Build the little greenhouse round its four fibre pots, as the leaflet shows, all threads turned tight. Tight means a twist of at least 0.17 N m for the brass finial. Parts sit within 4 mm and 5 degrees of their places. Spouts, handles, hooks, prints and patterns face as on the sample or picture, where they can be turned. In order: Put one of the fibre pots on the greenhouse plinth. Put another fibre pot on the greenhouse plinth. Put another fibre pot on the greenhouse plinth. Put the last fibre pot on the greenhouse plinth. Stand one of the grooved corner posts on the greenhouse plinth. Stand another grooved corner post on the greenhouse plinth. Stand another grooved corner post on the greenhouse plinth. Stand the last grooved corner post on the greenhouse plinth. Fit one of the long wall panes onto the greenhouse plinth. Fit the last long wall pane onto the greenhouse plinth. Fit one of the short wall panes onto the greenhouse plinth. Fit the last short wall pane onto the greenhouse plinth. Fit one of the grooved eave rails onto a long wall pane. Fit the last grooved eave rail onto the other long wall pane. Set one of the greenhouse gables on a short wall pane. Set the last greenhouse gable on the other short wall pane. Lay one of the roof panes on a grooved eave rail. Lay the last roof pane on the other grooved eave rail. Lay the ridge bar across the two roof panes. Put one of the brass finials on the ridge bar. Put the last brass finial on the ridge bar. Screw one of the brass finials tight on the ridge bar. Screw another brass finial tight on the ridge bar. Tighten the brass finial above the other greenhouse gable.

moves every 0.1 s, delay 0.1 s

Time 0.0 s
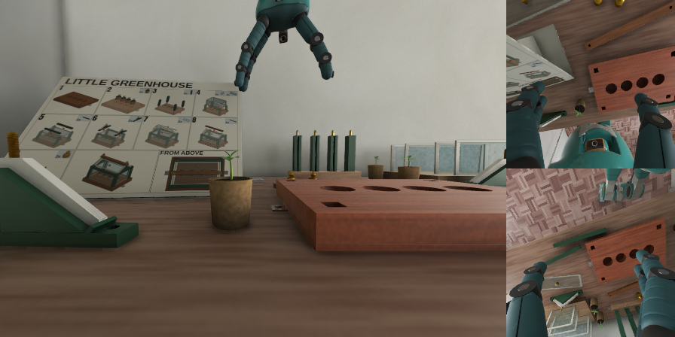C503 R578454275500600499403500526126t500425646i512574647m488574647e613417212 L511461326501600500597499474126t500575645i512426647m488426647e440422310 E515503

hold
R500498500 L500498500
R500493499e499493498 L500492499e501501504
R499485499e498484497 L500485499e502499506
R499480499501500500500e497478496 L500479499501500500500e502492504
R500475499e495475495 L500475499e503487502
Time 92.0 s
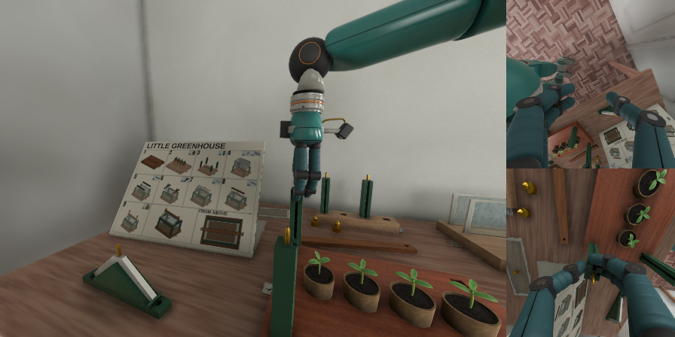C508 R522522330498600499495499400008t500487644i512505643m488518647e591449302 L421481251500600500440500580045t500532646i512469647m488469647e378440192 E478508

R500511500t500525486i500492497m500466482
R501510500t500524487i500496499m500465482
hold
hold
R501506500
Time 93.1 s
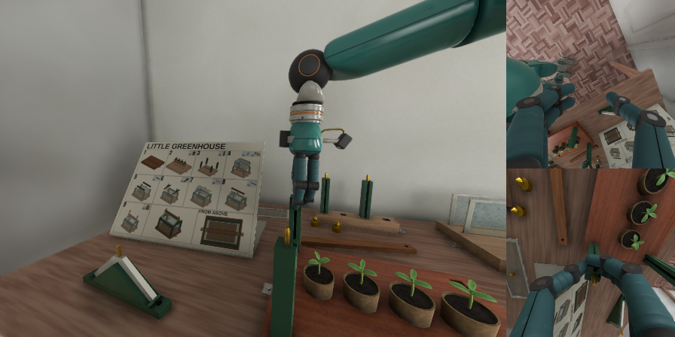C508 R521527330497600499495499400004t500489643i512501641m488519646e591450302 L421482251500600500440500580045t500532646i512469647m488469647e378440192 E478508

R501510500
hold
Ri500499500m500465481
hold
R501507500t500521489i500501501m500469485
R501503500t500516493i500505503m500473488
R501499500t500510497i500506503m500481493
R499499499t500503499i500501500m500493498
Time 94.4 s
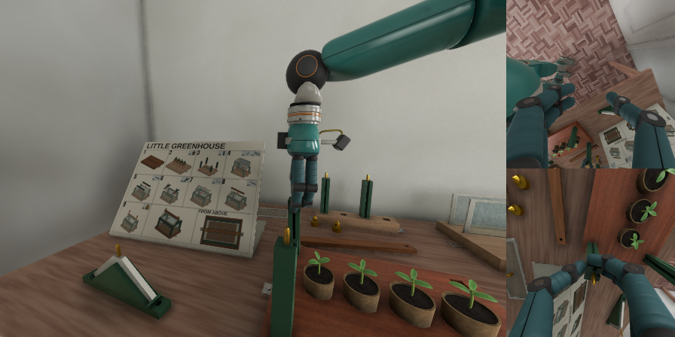C508 R520527329497600499495499400010t500485643i512503642m488522647e590450303 L421481251500600500440500580045t500532646i512469647m488469647e378440192 E478508

Rt500488502i500524504m500504500
Rt500491502i500522504m500501500
R500500500t500496501i500509502
R500495500m500499500
R500487500
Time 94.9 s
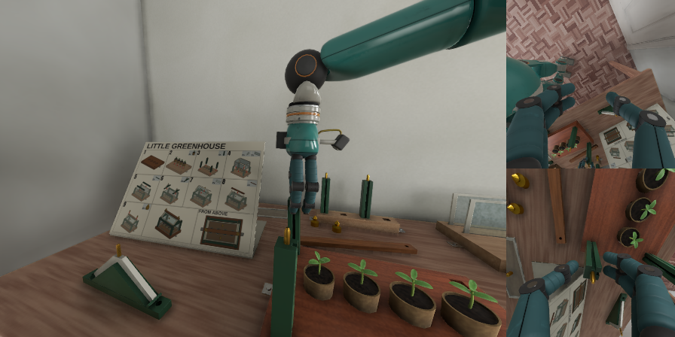C508 R520527329497600499495499400035t500474645i512527646m488526647e590450303 L421481251500600500440500580045t500532646i512469647m488469647e378440192 E478508

R500475500
R502466501500501500500e503485493
R510463506500502500500e507485491
R520467512500502500500e511490491
R533480521499504499500e517498491
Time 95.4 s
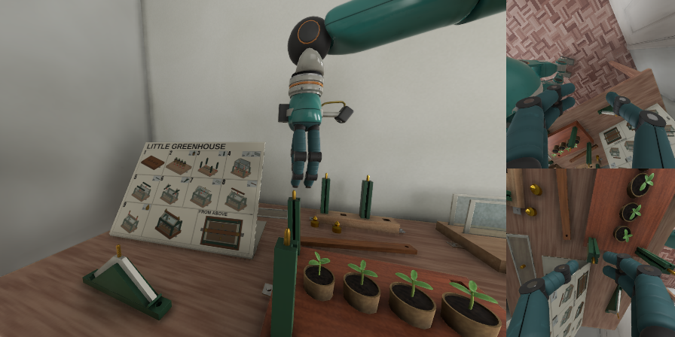C508 R522513330497600500494500400035t500473645i512526646m488525647e592445300 L421482251500600500440500580045t500532646i512469647m488469647e378440192 E478508

R544491529499506499500e520501490
R551501533500506499500e520505491
R554505535500506499500e518509493
R555507536500507499500e513507495
R554507535500507499500
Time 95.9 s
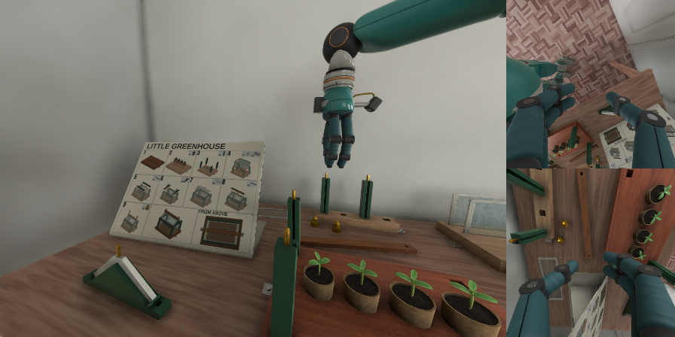C508 R545508346498600499484499401035t500473645i512526646m488525647e601446295 L421482251500600500440500580045t500532646i512469647m488469647e378440192 E478508

R554507535500507499500
R554506535501507499500
R549508532501506499500
R541510527500505498500
R528509519
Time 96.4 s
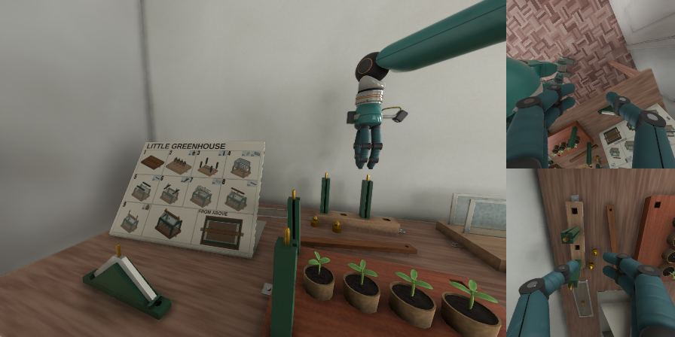C508 R574512365499600499472499404035t500473645i512526646m488525647e603451296 L421481251500600500440500580045t500532646i512469647m488469647e378440192 E478508

R516507511501502499500e495503504
R507504505
hold
hold
hold
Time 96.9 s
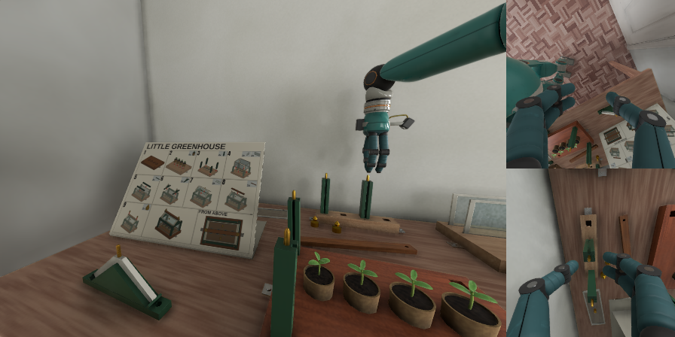C508 R583515371500600499468499405035t500473645i512526646m488525647e601454298 L421482251500600500440500580045t500532646i512469647m488469647e378440192 E478508

R499504501
R499509502
R498517503
R498522502
R499524501
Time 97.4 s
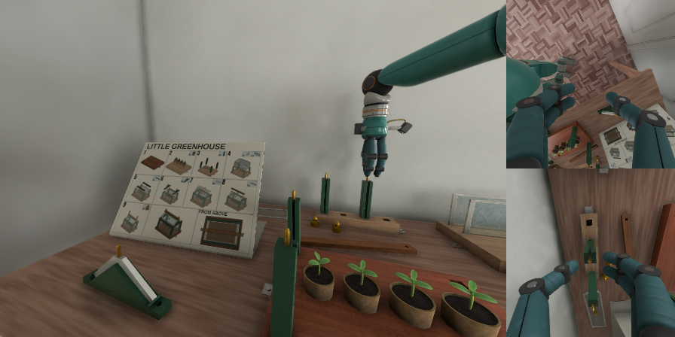C508 R582519371500600499468499405035t500473645i512526646m488525647e600456299 L421482251500600500440500580045t500532646i512469647m488469647e378440192 E478508

R500522501
R500517501t500504499i500497499m500497499
R500511500t500502500i500498500m500498500
R500505500t500504499i500497499m500496499
Rt500499501i500500501m500500501
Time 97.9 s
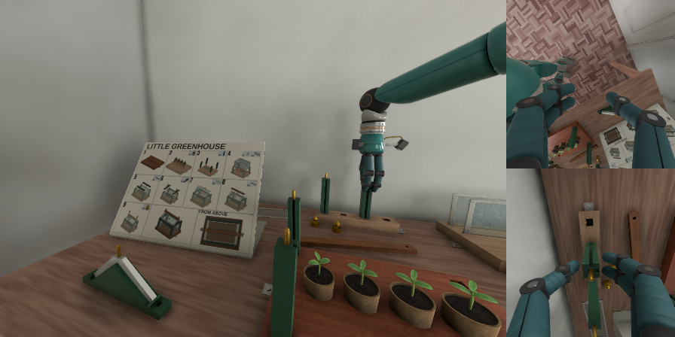C508 R582529372500600499468499405031t500476645i512524646m488524646e600460300 L421482251500600500440500580045t500532646i512469647m488469647e378440192 E478508

Rm500501500
Rt500503501i500498501m500497501
Rt500511500i500489500m500489500
Rt500508497i500494498m500493498
Rt500503500i500497500m500497500
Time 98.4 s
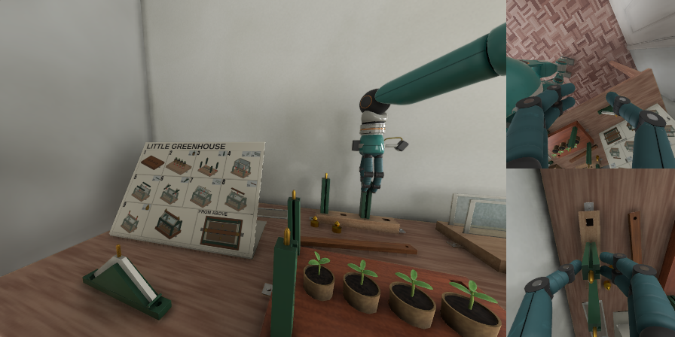C508 R582530372500600499468499405019t500481646i512518647m488518647e600460300 L421482251500600500440500580045t500532646i512469647m488469647e378440192 E478508

Rt500508497i500494498m500493498
Rt500520492i500485495m500484495
Rt500530484i500477490m500476489
Rt500531483i500476489m500475488
Rt500529484i500477490m500476489
Rt500528485
hold
Ri500478491
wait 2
R500497500
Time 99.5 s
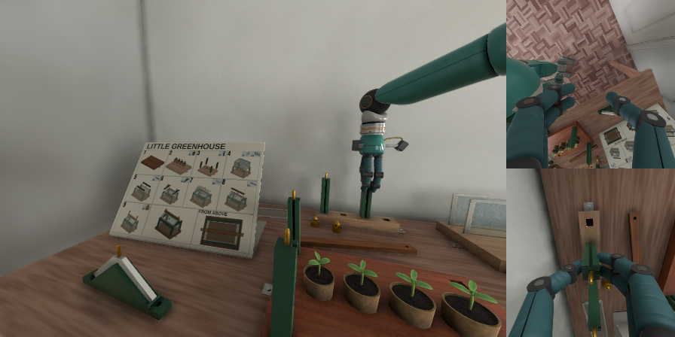C508 R582530372500600499468499405016t500484645i512517646m488517646e600460300 L421482251500600500440500580045t500532646i512469647m488469647e378440192 E478508

R500492500
R500483500
R500476498e500487497
R500470493500504500500
R499468487500509500500t500527486m500477490
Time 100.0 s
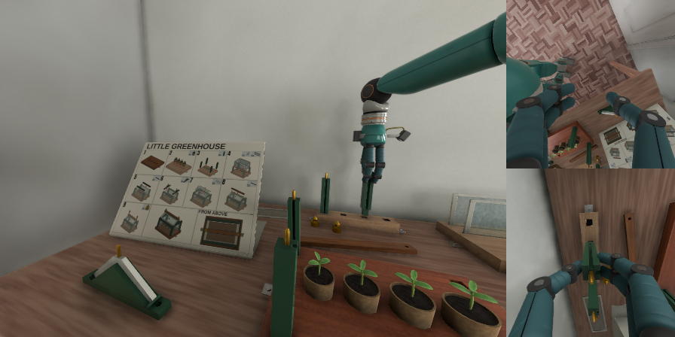C508 R582521371500600499467499405016t500484645i512517646m488517646e600457299 L421482251500600500440500580045t500532646i512469647m488469647e378440192 E478508

R498475474499519500500
R498485461499528500500
R498497450500536500500
R497505443500541500500
R496509440499543501500
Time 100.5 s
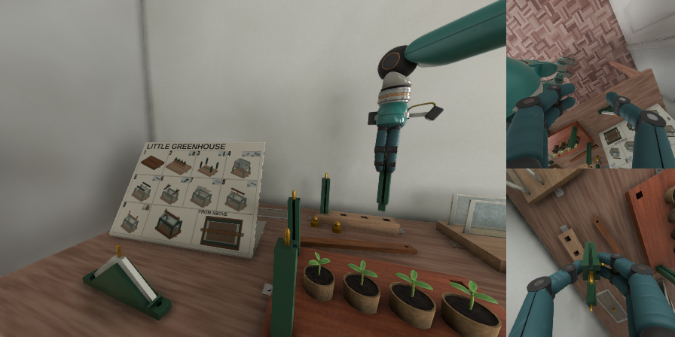C508 R581513348501600500421501438016t500484645i512517646m488517646e618449283 L421482251500600500440500580045t500532646i512469647m488469647e378440192 E478508

R496510440499544501500
R497510440499544501500
R497510441499543501500
R497511449499537500500
R497511459499530500500
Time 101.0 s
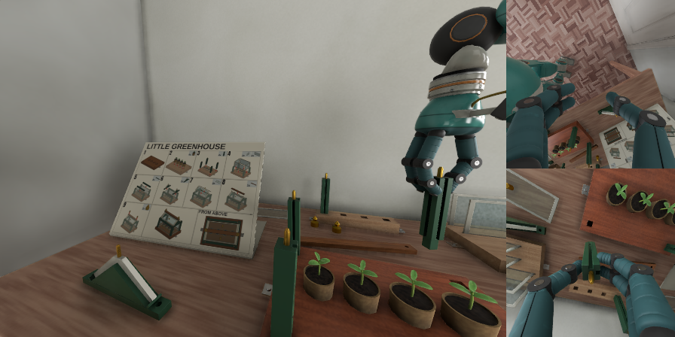C508 R580518317500600500401500512016t500484645i512517646m488517646e631450263 L421482251500600500440500580045t500532646i512469647m488469647e378440192 E478508

R498510475499519501500
R499508488499510501500
R500505495
R500501499499501500500
hold
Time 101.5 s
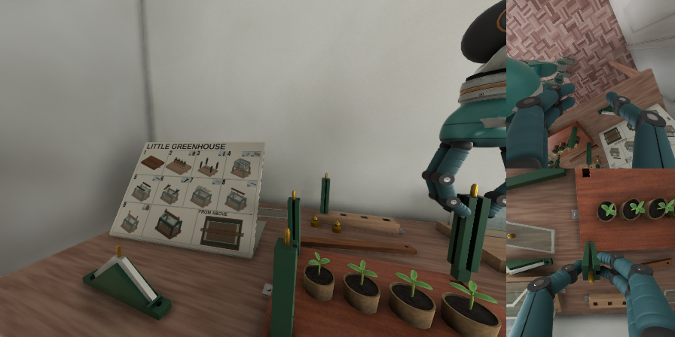C508 R579521309500600499405500530016t500484645i512517646m488517646e633451259 L421482251500600500440500580045t500532646i512469647m488469647e378440192 E478508

hold
R501502500
R502504500501500500500
R502505500
R502506500502500500500
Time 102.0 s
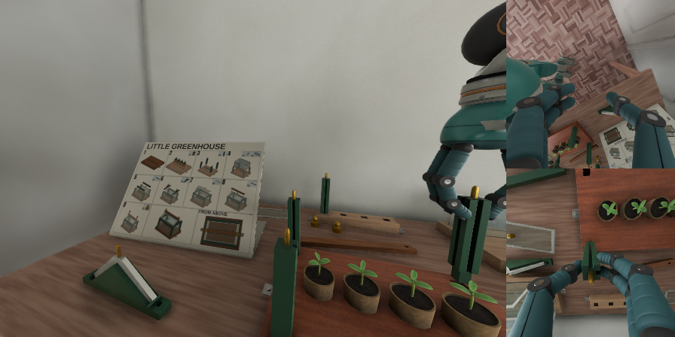C508 R580523309500600499405500531016t500484645i512517646m488517646e633451259 L421482251500600500440500580045t500532646i512469647m488469647e378440192 E478508

R501508500
R500509500
R500510500
R501511499
R501511499
